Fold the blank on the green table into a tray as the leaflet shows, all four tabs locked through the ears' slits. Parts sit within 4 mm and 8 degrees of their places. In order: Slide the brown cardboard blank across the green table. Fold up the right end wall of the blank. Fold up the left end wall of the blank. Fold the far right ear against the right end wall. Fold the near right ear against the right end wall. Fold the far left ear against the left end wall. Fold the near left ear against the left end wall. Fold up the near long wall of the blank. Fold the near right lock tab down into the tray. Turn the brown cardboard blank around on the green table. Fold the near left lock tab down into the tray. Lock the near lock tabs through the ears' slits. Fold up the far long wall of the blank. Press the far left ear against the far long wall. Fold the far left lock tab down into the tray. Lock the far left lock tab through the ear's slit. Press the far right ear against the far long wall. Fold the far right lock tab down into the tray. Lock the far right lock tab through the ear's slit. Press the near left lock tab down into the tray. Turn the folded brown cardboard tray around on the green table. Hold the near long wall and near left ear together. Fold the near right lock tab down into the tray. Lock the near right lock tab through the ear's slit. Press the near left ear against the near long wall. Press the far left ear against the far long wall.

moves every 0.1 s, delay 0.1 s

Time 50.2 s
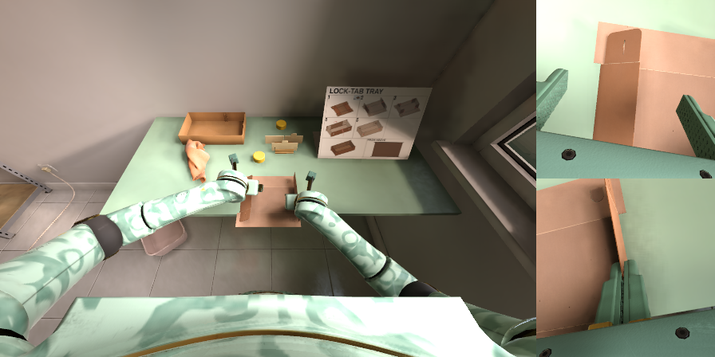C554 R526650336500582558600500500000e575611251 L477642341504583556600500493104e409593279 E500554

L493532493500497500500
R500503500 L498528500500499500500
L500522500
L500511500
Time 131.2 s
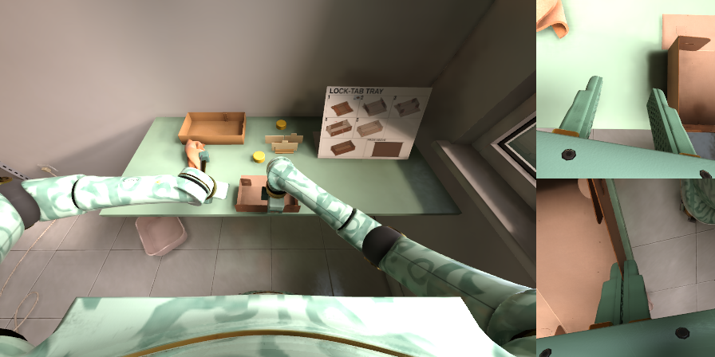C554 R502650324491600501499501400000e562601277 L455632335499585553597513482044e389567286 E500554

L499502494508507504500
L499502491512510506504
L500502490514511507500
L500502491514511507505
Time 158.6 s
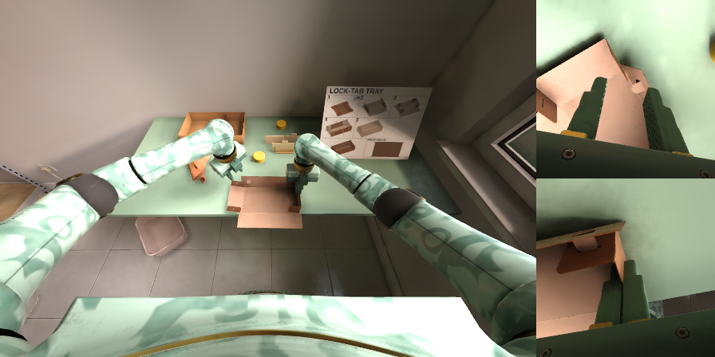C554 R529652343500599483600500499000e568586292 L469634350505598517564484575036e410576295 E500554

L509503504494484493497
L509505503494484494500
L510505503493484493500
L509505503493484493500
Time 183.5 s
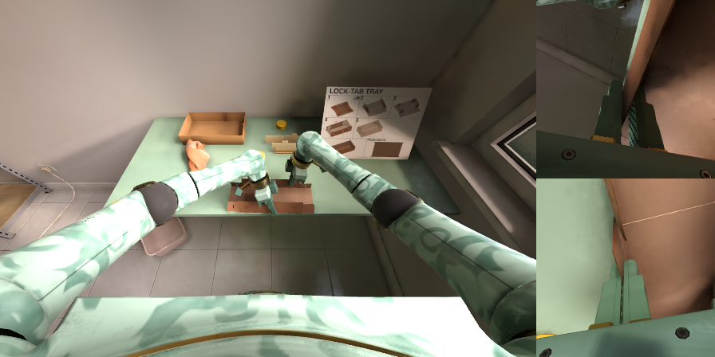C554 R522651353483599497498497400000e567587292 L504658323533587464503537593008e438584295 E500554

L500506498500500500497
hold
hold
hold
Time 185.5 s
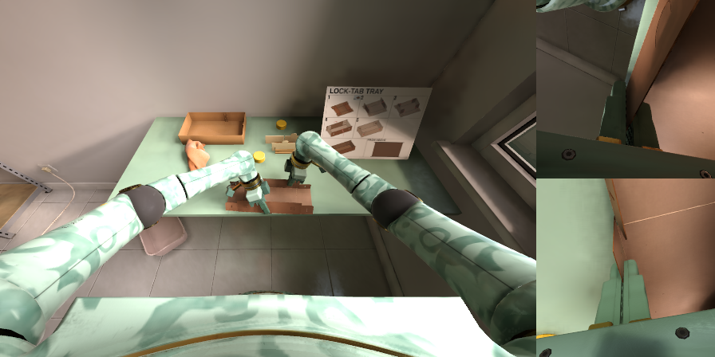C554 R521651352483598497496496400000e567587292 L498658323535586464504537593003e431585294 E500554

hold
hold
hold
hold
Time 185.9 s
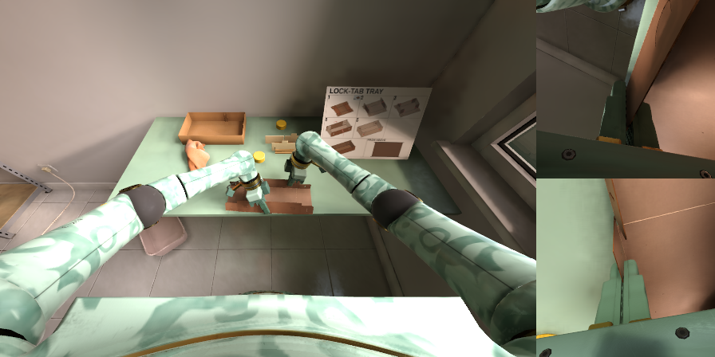C554 R521651352483598497496496400000e567587292 L498658323535587464504537593003e431585294 E500554

R501500500500499500500 L500498501499500501506
R502500500500498500500 L501496502498500503500
L504494503497500502500
L509493502497501501500
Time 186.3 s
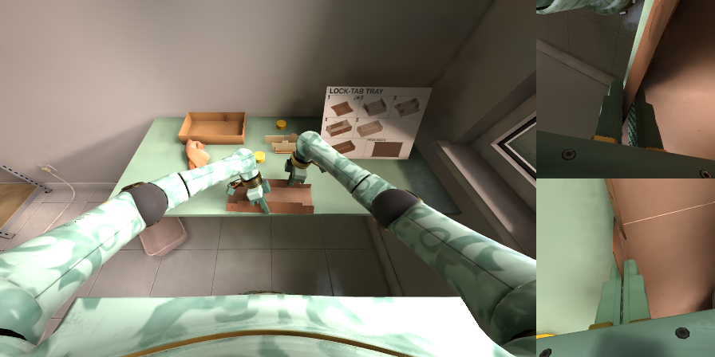C554 R521651352483598497498496400000e567587292 L498657323533587462503539592007e432584295 E500554

L512495501498501500500
L514499500498500500500
L510501499
hold
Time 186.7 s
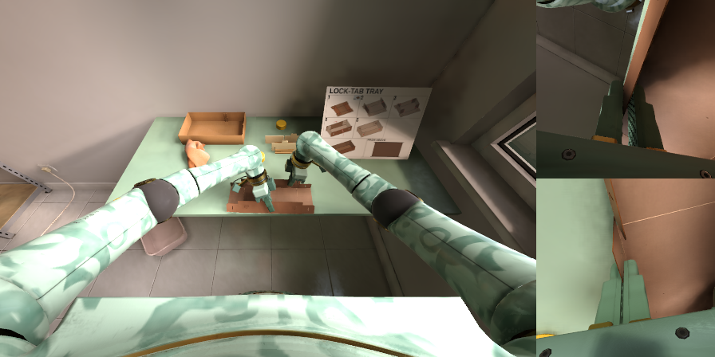C554 R521651352483598497498496400000e567587292 L503655324533585459503542591007e439583296 E500554

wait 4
R500500499
hold
hold
hold
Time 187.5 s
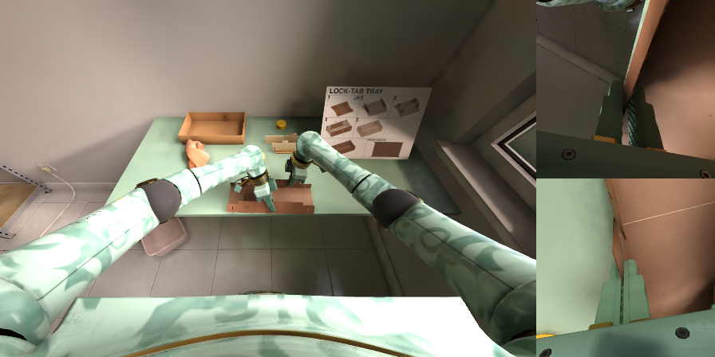C554 R521651352483598497498496400000e567587292 L503656324532585459503542591007e440583296 E500554

L501504497
L502507495
L502508495
L500505497
L499505497
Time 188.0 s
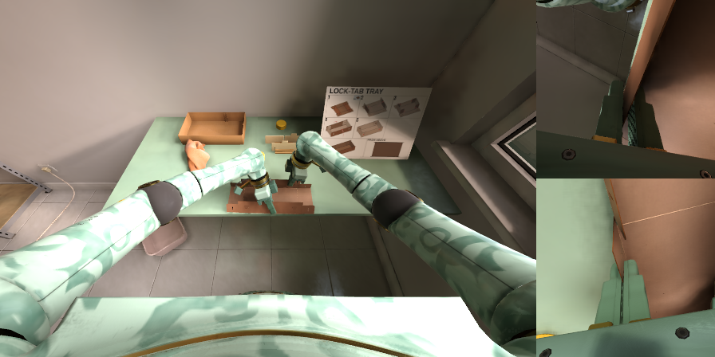C554 R521651352483598497498496400000e567587292 L504657323532585459503542591007e441584295 E500554

L496505497
L490505497
L484505497
L477505498
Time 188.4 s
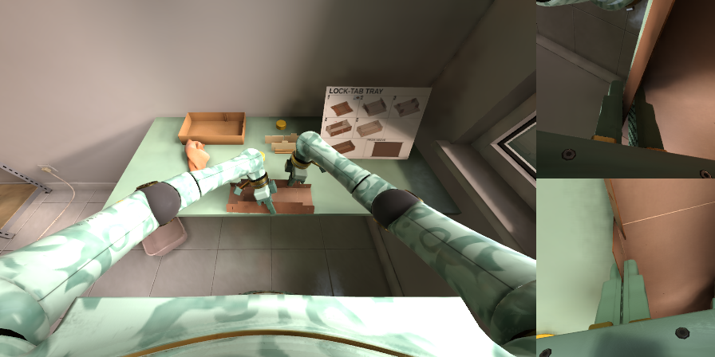C554 R521651352483598497498496400000e566587292 L503657322534585460504542591007e439584295 E500554

R502500500501499500500 L475505499
L474506500
L475506500
L473506500
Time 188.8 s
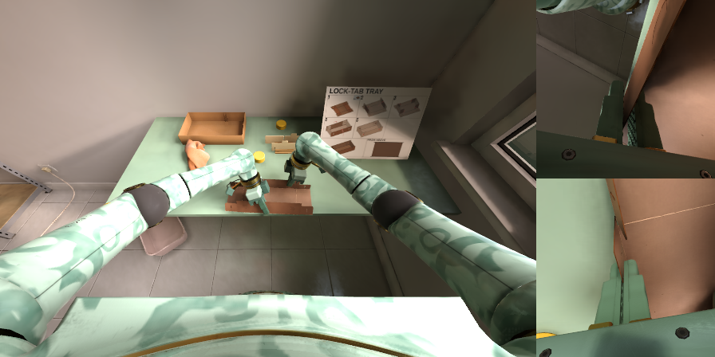C554 R520651352482598497498497400000e567587292 L496657323534585460504542591007e432585295 E500554

L473506499
L474506499
L476506499
L480506500
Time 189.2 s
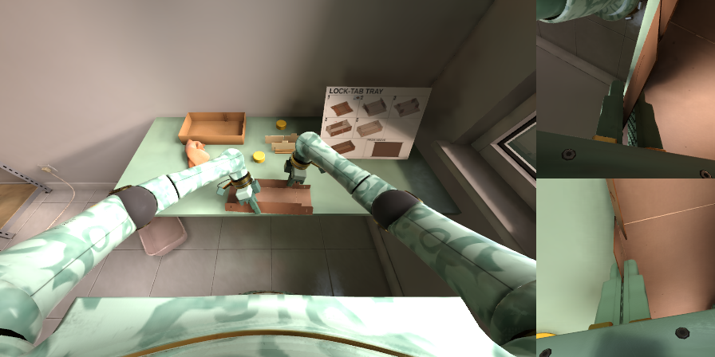C554 R520651352482598497497497400000e567587292 L488657323535585459504542591007e426585293 E500554

L485504500
L491499502
L499493505
L520492504
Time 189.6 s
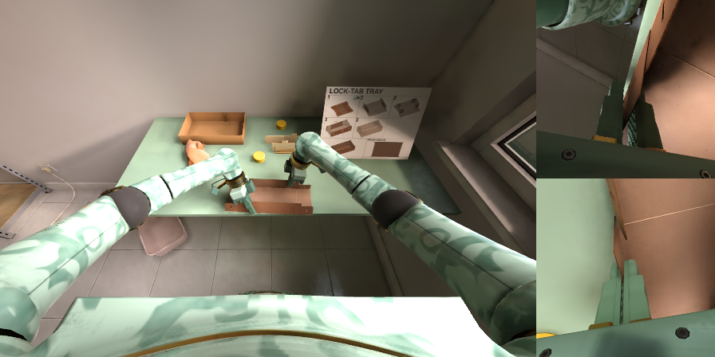C554 R521651352483598497497497400000e567587292 L484657323534585459504542591007e423584293 E500554

L539495501
L546499498
R501500500500500500500 L541500498
R500500500 L526504497
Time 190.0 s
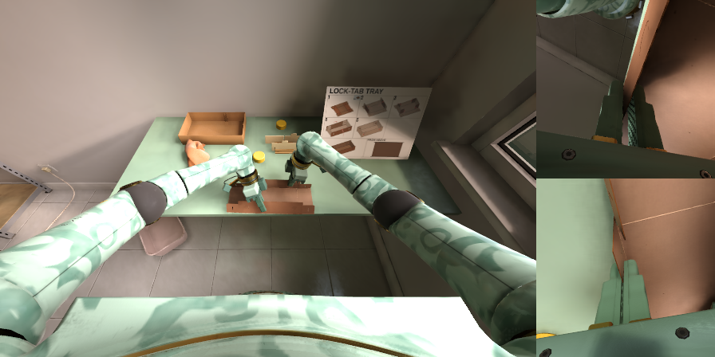C554 R521651352483598497498497400000e567587292 L497655324532585459503543590007e434583295 E500554

L511508496
L501509496
L497506497
L490505497e490500500
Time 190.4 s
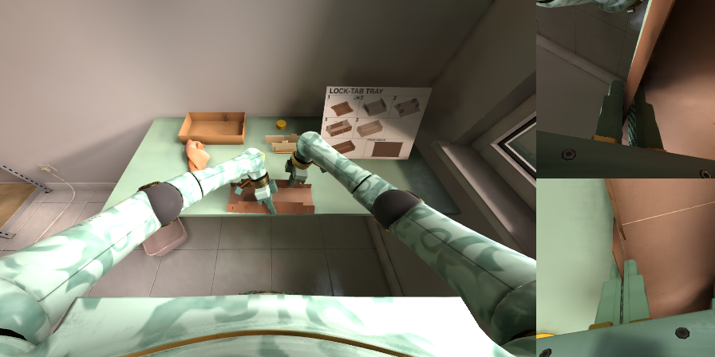C554 R521651352483598497498497400000e567587292 L504657323533585459503542591007e441584295 E500554

L484505498
L478505498
L474505499
L473506500
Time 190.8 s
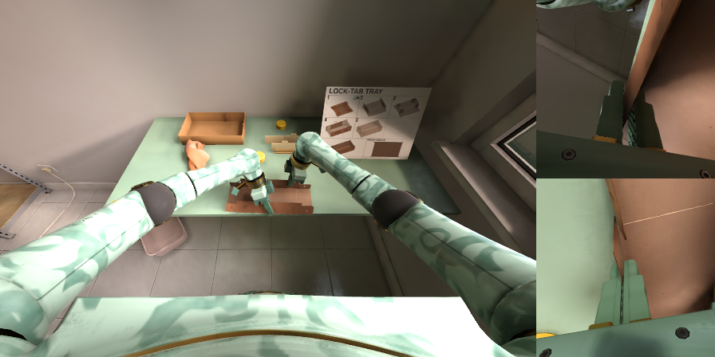C554 R520651352482598497498497400000e567587292 L500657322534585460504542591007e436584295 E500554

L474506499
L474506499
L473506499
L474506499
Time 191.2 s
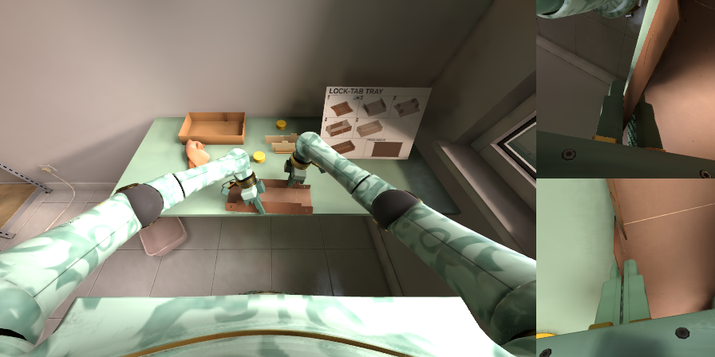C554 R520651352482598497497496400000e567587292 L492657323534585460504542591007e429584294 E500554

L476506499
L480506499
L484506499
hold
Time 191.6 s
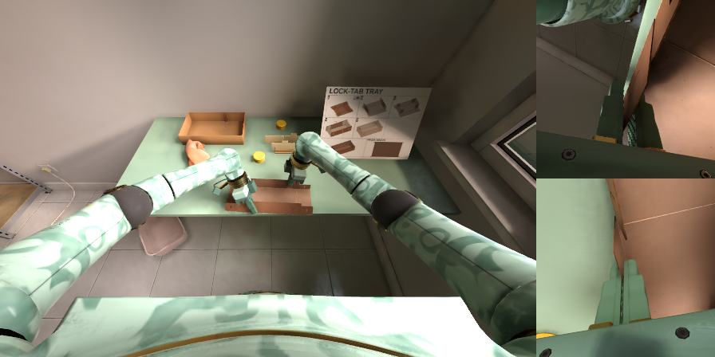C554 R520651352482598497497496400000e567587292 L486657323535585459504542591007e424584293 E500554

hold
L492505499
hold
hold
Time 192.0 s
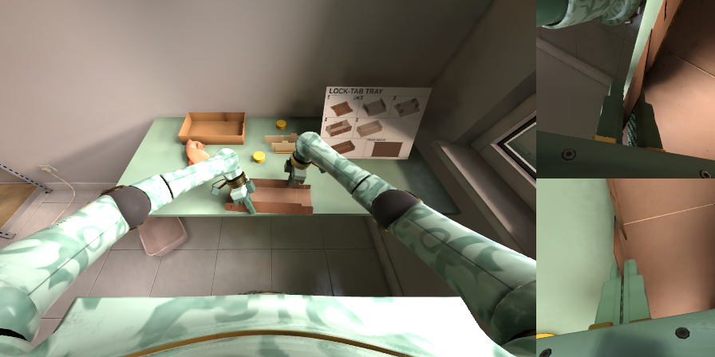C554 R520651352482598497497496400000e567587292 L484657323534585459504542591007e423584293 E500554

L494498503
L496492505501500502507
L503488505507499500500
L508488502513499497512
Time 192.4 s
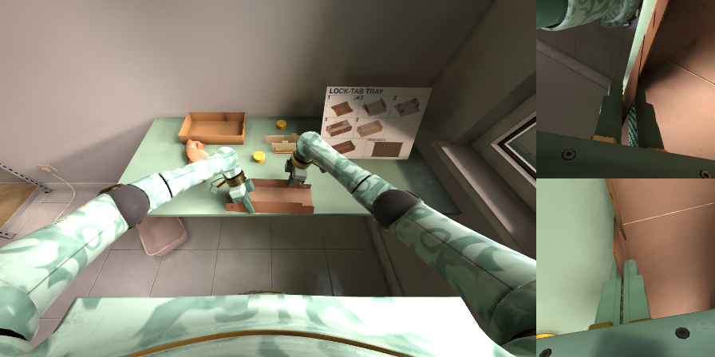C554 R521651352482598497498497400000e567587292 L484656324533585460503542591014e423583294 E500554

L508492499516499496500
L508495497518499495510
L509497495518499495500
L509497494517499495504
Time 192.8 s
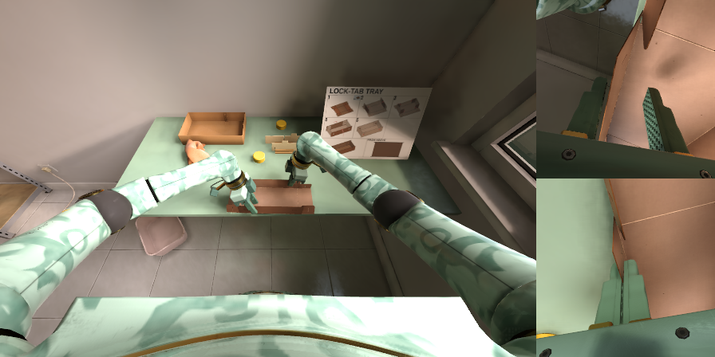C554 R521651352483598497498497400000e567587292 L487653324538590480504520598036e413584290 E500554

L509498495516499495500
L508500495515500495500
L505500497510500496500
hold
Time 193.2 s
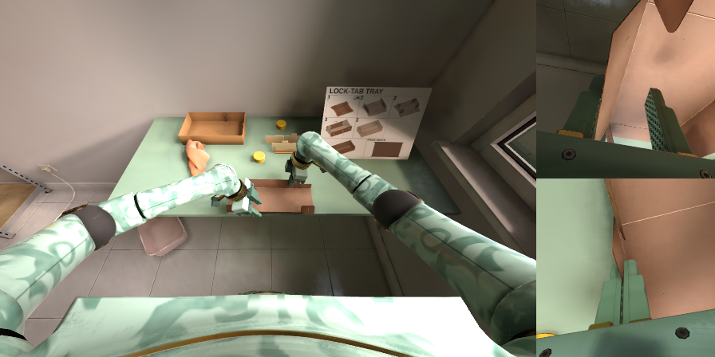C554 R521651352483598497498497400000e567587292 L491652322545589502503496600040e406588283 E500554

hold
hold
hold
L508501499498500502480
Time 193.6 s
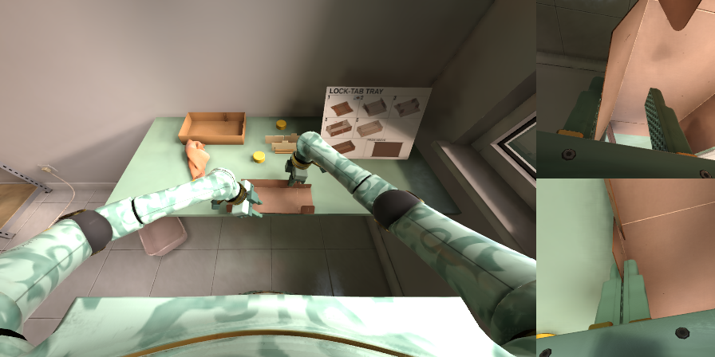C554 R521651352483598497498497400000e567587292 L491652322547588505503493600040e406589281 E500554

L517502499496499505469
L529505498496499509500
L537508498497500510500
L541507499499500504500
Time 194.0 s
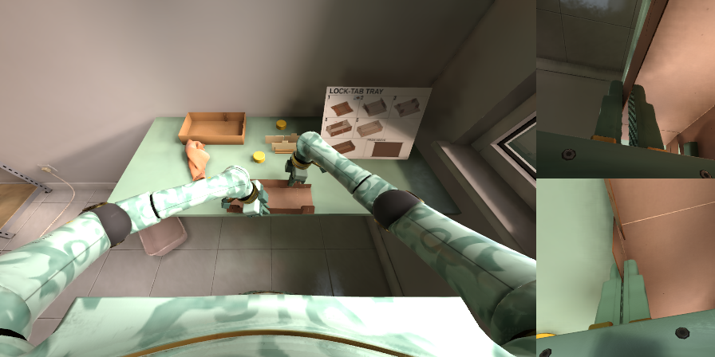C554 R521651352483598497498497400000e567587292 L500653322539592501503498600008e414589286 E500554

L540505499500500497500
L536505498500500494500
L530505499500500494503
L517507500500500497503
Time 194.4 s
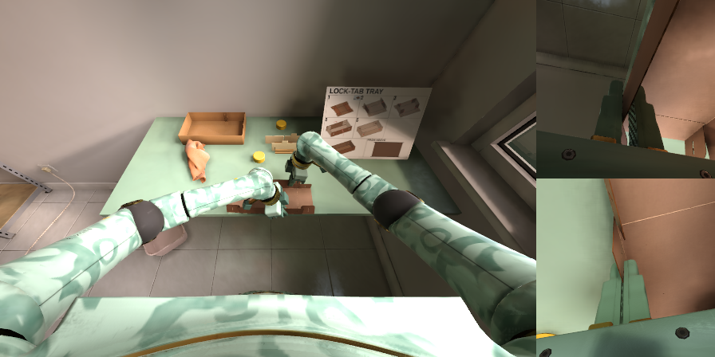C554 R521651352483598497498497400000e567587292 L516656321542591500503499600008e429591288 E500554

L506509500501500499497
L501507499
hold
hold
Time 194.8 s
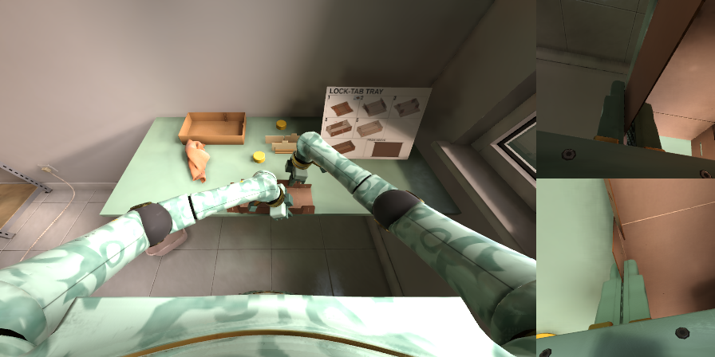C554 R521651352483598497498497400000e567587292 L519658321543590501503498600005e434593288 E500554

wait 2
L499504500
L499505500
L498506499
L495506499
L490506500499500502500
L483506500499500504500
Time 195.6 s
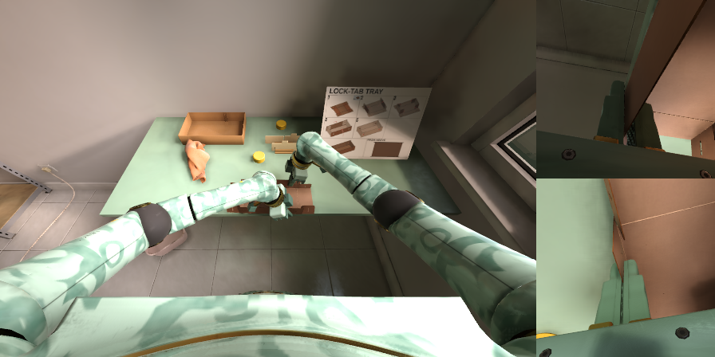C554 R521651352483598497498497400000e567587292 L519658321544590501503497600005e433593287 E500554

L477506500500499505500
L475507500500499505500
L475507500500500505500
L475507501499500505500
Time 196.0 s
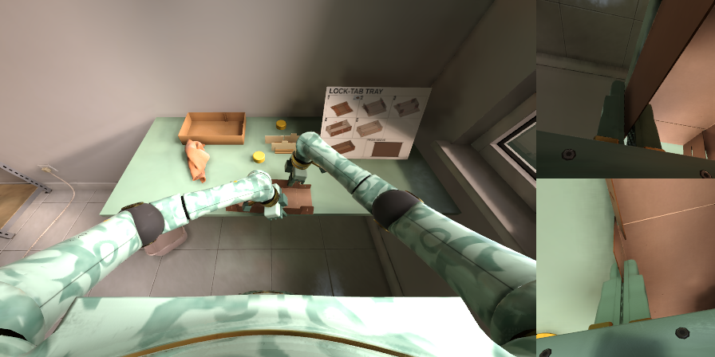C554 R521651352482598497498497400000e567587292 L513658321541591501503498600005e429592287 E500554

L475507501499500506500
L474507500500500506500
L475507500500500506500
L475507500
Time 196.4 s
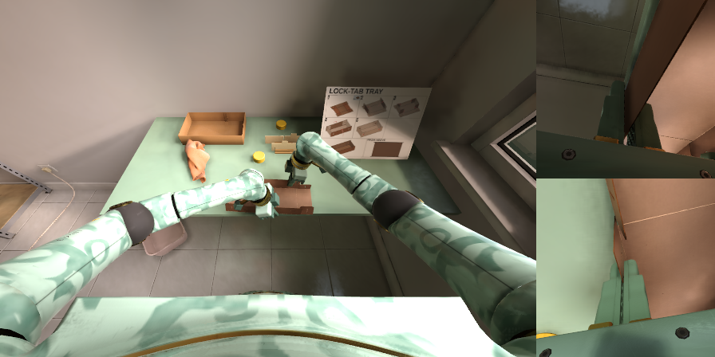C554 R521651352482598497497497400000e567587292 L505658322536593501503497600005e423591287 E500554

L475506500499499504500
L475506500499499504500
L475506500499500504500
L475506499500500504500
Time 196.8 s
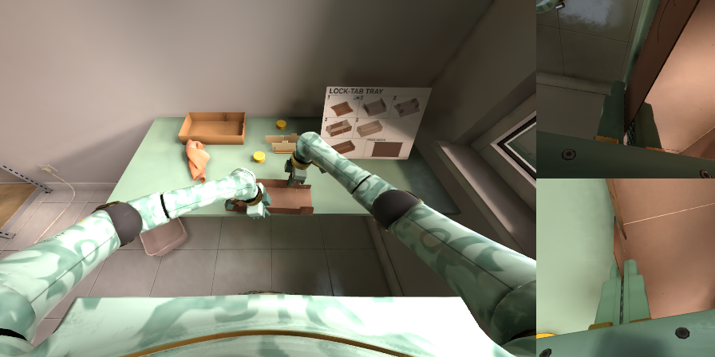C554 R521651352482598497497497400000e567587292 L497658322533594501503498600005e418590287 E500554

L475506499500500504500
L476506499499500504500
L476506500499500504500
L475506500499500504500
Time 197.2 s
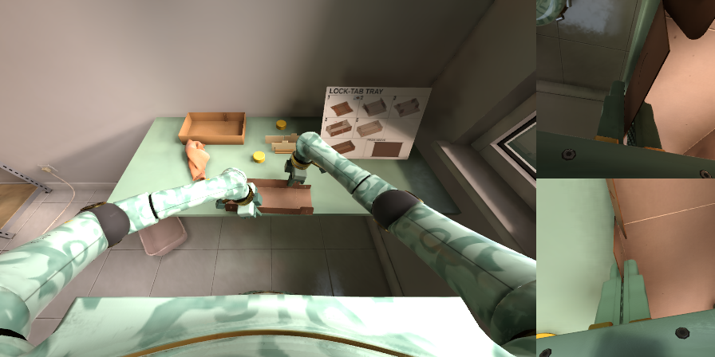C554 R521651352482598497497496400000e567587292 L489658322530595501503498600005e412589286 E500554

L476506499
L478506499500499504500
L483506499
L487506500
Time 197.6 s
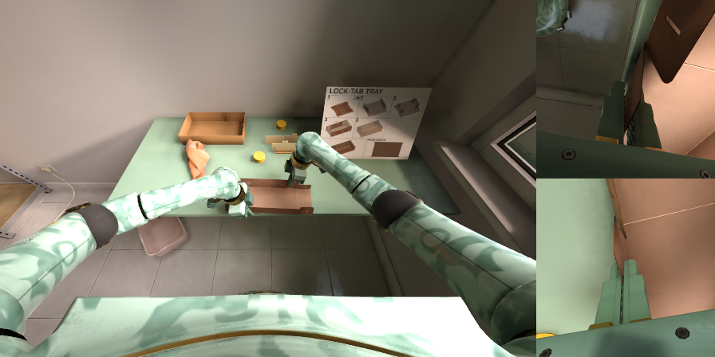C554 R521651352482598497497496400000e567587292 L482659323528596502503498600005e407587284 E500554

L491506499499500502500
hold
L495506499
hold
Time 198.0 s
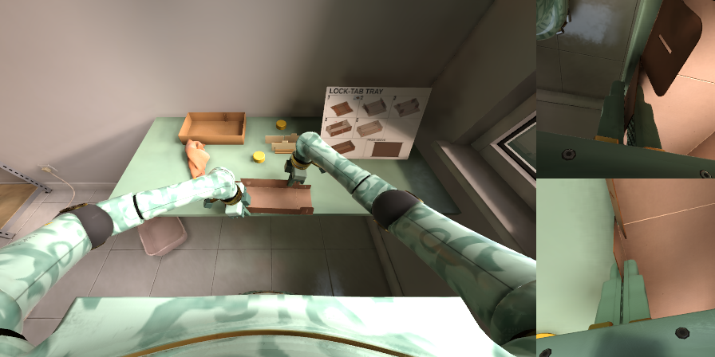C554 R521651352482598497497496400000e567587292 L479659323527596501503498600005e406587284 E500554

L496505499
L499499499
L505493498499500501500
L523491498500500498500
L540493499500500497500
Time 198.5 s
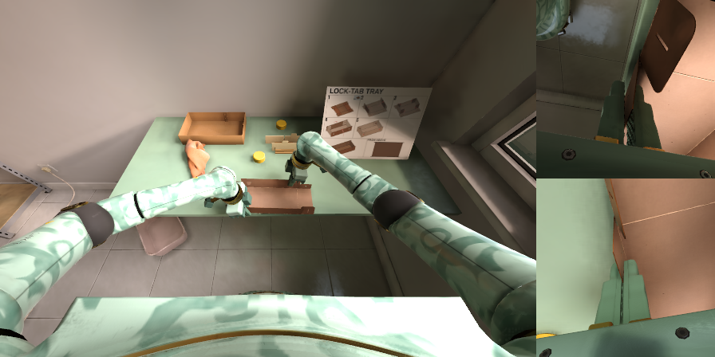C554 R521651352482598497498497400000e568587292 L481657322527596501502498600005e407586284 E500554

L547497499500500496500
L548498498500500495500
L547499498500501494500
L546499498500500492500
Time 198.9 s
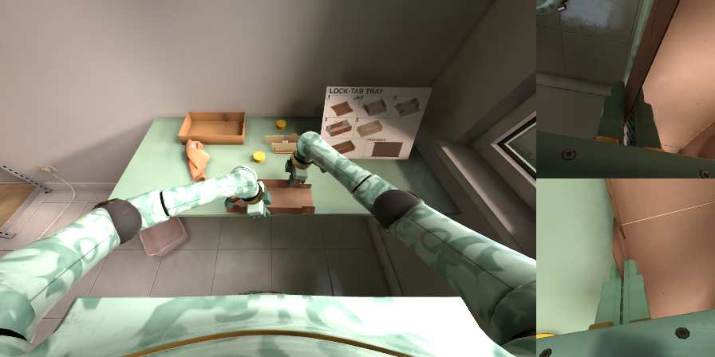C554 R521651352482598497498497400000e567587292 L501656321533594501503498600005e418589288 E500554

L543500499500500492500
L537501499500500493500
L524504500501500495500
L510508500
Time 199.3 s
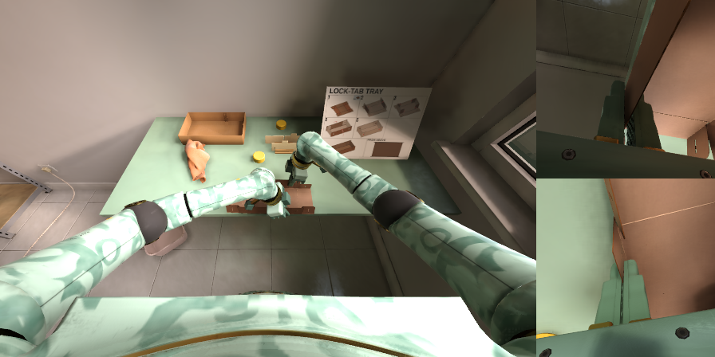C554 R521651352482598497498497400000e567587292 L518656321542591500503499600005e431592288 E500554

L500509500
L496506500
L490506500500500502500
L483506500500500504500
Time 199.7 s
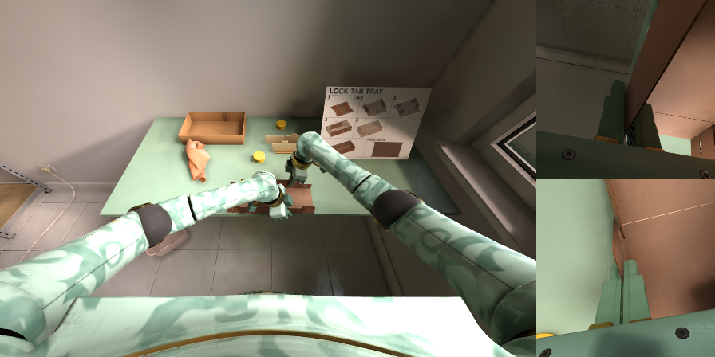C554 R521651352482598497498497400000e567587292 L519658321544590501503498600005e433593287 E500554

L477506501500500505500
L475506501500500505500
L475507501500499505500
L476507500499499506500
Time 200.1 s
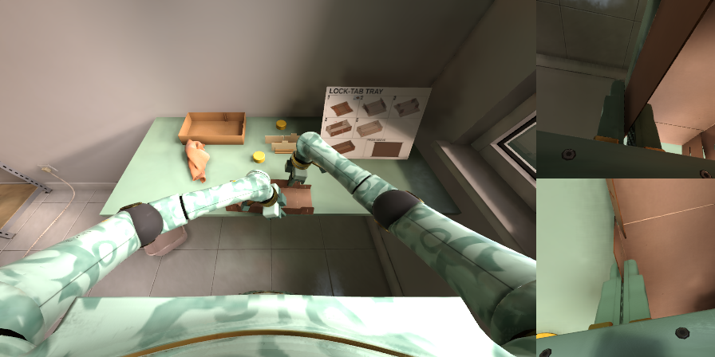C554 R521651352482598497498497400000e567587292 L512658322540592501503498600005e429592287 E500554

L474507500499500506500
L474507500500500506500
L474507500500500506500
L475507500499500505500
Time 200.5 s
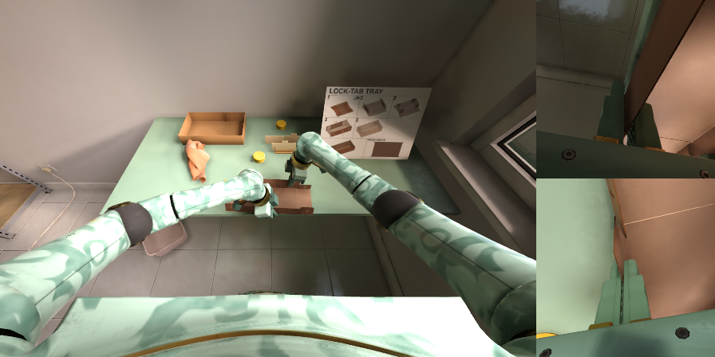C554 R521651352482598497497497400000e567587292 L504658322536593502503497600005e423591287 E500554

L475507500499500505500
L475507500
L475506500500499504500
L475507500499499505500
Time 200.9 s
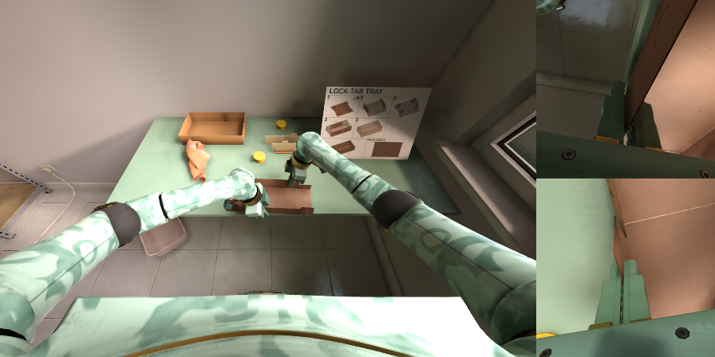C554 R521651352482598497497497400000e567587292 L496658322533594501503498600005e418590287 E500554

L475507500499500505500e487495500
L475506500
L474506500500500504500
L475506500
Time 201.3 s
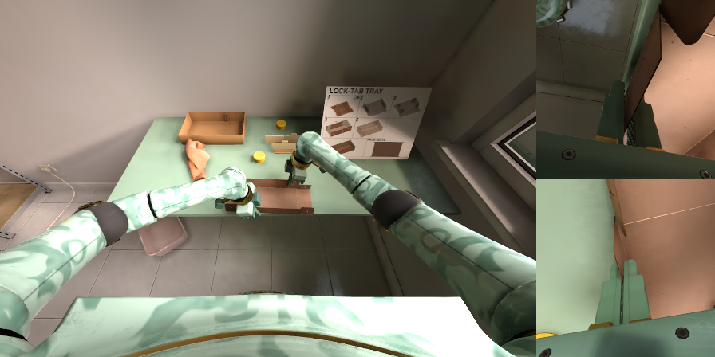C554 R521651352482598497497497400000e567587292 L488658322530595501503498600005e412588286 E500554

L477506499499500504500
L478506500
L482506500
L487505499500499503500
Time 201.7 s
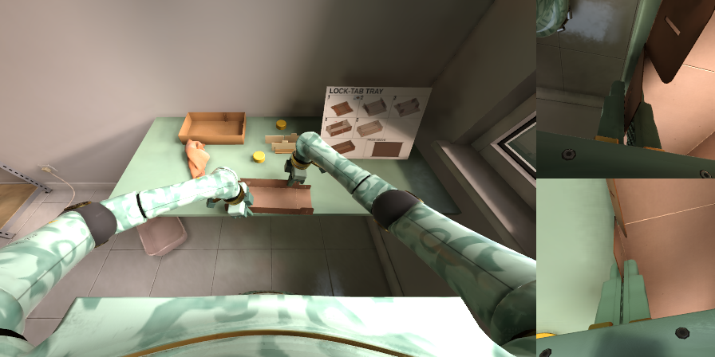C554 R520651352482598497497496400000e567587292 L481658323528596501503498600005e407587285 E500554

L495497498
L504489498500500500515
L514483499501501494500
L519485499503501488531
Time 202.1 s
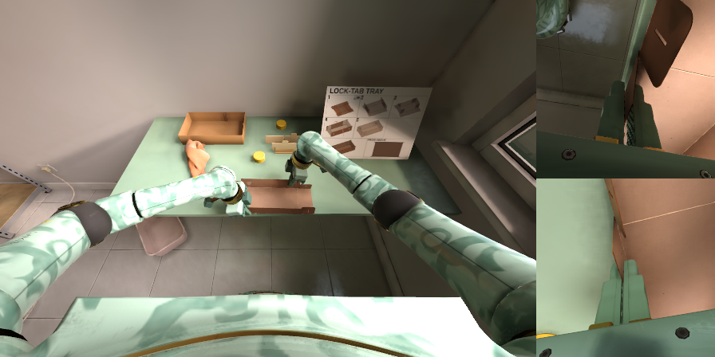C554 R521651352482598497498497400000e567587291 L481655322528596502503497600018e406586284 E500554

L519490498505500487500
L517493498506500489504
L515497497506501492500
L512499498505501495500
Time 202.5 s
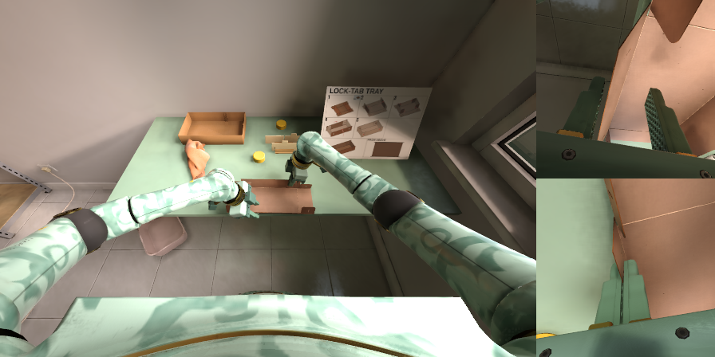C554 R521651352482598497498497400000e568587292 L489652321544590508503490599040e404588282 E500554

L507499499503500497500
hold
L500500499
hold
